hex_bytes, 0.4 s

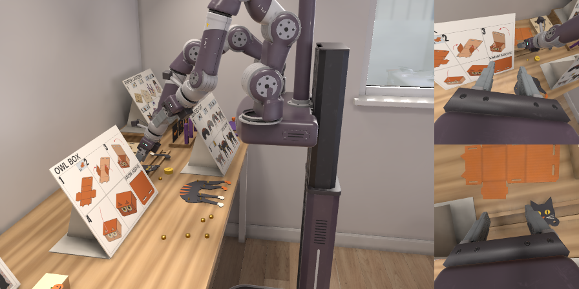R -318 598 1478, -49 87 7, 17 1 99, 76. L -170 348 1213, -59 67 45, 61 0 79, 50. Base. Camera 1478, 0 33 94, 100 0 0

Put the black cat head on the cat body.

7EC7F47D47FF8098003147E980E7CE8038098037868927E77FF
